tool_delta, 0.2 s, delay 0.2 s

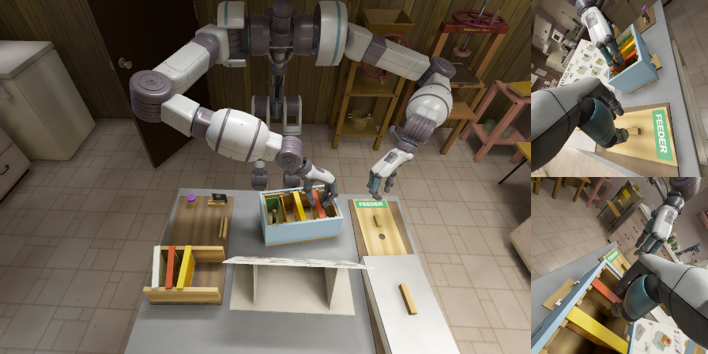R 191 814 638, 4 97 -25, 98 1 19, 19, tips 23 38 154, 30 78 156, 6 77 155. L 428 803 674, 14 97 -22, 88 -2 48, 31, tips 21 -32 153, 30 -84 155, 6 -84 154. Base. Camera 954, 0 73 68, 100 0 0

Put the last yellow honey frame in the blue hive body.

R475444466500503502507t499496500i500503499m500504500 L500500500500500500499t500500500i500500500m500500500
